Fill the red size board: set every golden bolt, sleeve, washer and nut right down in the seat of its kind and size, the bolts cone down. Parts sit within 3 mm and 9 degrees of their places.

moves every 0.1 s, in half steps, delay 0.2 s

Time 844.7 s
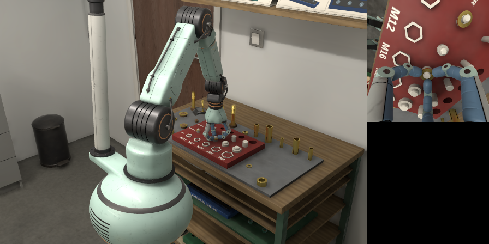C525 R529698626500600501575499566020t500479632i516508632m486507631e507563583

Rt500501499i499499499
Rt500499500i501500500m499500500
Rt500497500i502501500m498502500
Rt500496500i504502500m496503500
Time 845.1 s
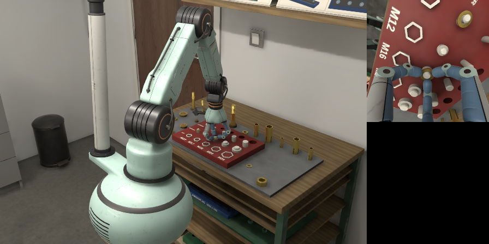C525 R529698626500600501575499566021t500479632i516508632m486507631e507563583

hold
Rt500499500
hold
Rm499501501
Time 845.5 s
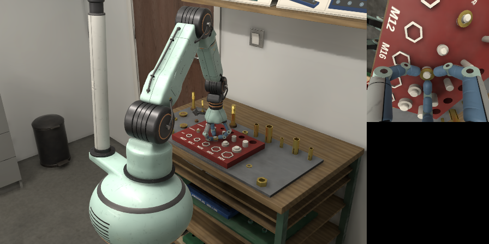C525 R529698626500600501575499566028t500475632i520510632m483509630e507563583

Rm499501501
hold
R502496500
R502490500t500503500i498500500m499501502
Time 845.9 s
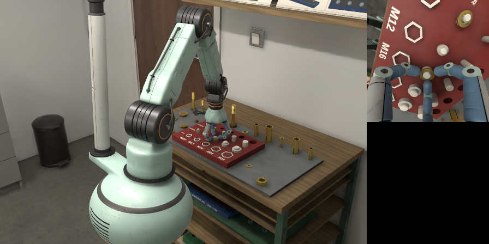C525 R529698626500600501575499566029t500475632i520510632m483510631e507563583

R504476500t500503499i498500499m501500500
R510464499t500502500i499501500m500500501
R532462496t500501500i499500500m502499500
R560464494i500500501m500500501
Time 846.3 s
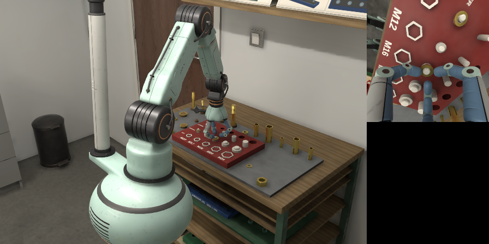C525 R530693626500600501575499566027t500478632i519511632m482510632e506560580

R584476492t500501500i499499500m502499500
R600486491i500500501m499500500
R604494491t500501500i499500500
R604496491
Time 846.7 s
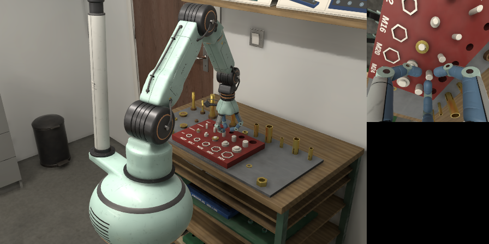C525 R547687625500600501575500566025t500479632i518510632m483510632e513561576

R606498491
R604498491
R604498491
R604496491
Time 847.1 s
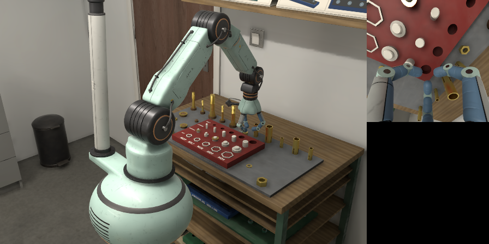C525 R569687623499600501575500566025t500479632i518511632m482510632e523568575

R602502491
R596508491
R580520492
R556530496
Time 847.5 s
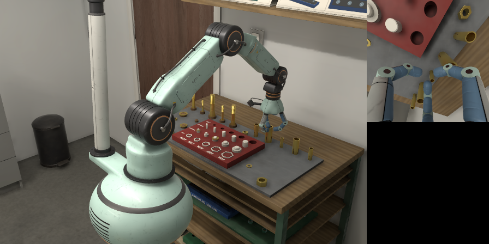C525 R591687621499600501575500566025t500479632i518511632m482510632e534579574

R534532498
R514526499500500498500
R504516500
R498510500
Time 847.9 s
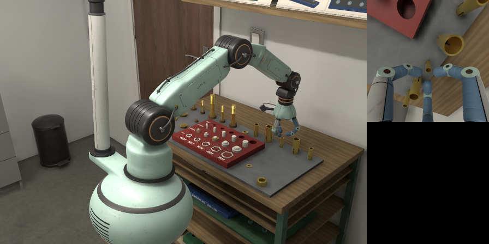C525 R600693620500600501575500566025t500479632i518511632m482510632e540587574

hold
R500502500
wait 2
R500506502
R500512502
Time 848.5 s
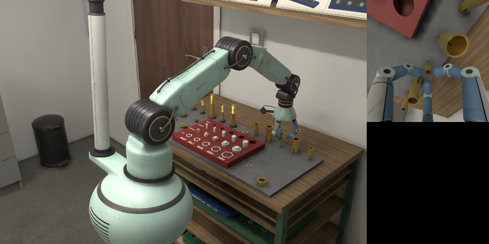C525 R600695620500600501575500566025t500479632i518511632m482510632e540588575

R500518502
R500522502
R498522500
R498516500t500505500i496497500m504498500
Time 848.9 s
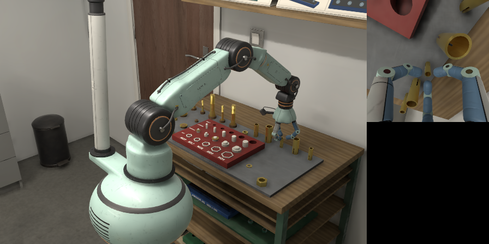C525 R600697620500600501575500566025t500479632i518511632m482510632e540590575

R500510500
Ri496497500m504498500
Rt500504500i496497500m504498500
R500500500i496498500m504498500
